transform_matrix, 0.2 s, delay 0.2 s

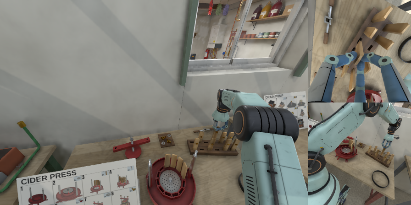R 522 -330 174, -1 -11 -99, -99 15 -1, 6, tips 0 -14 146, 6 7 144, -7 7 143. Base. Camera 65 193 693, 85 -16 -50, -18 -98 0
matrix: -0.147 -0.989 -0.009 0.522 -0.983 0.147 -0.112 -0.330 0.112 -0.008 -0.994 0.174; gripper: 0.006; thumb: 0.000 -0.014 0.146; index: 0.006 0.007 0.144; middle: -0.007 0.007 0.143
base: 0.000 0.000 0.000

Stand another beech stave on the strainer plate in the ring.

matrix: 0.478 -0.878 -0.028 0.578 -0.877 -0.475 -0.078 -0.254 0.055 0.061 -0.997 0.201; gripper: 0.000; thumb: 0.000 0.003 0.137; index: 0.001 -0.006 0.138; middle: -0.003 -0.004 0.139
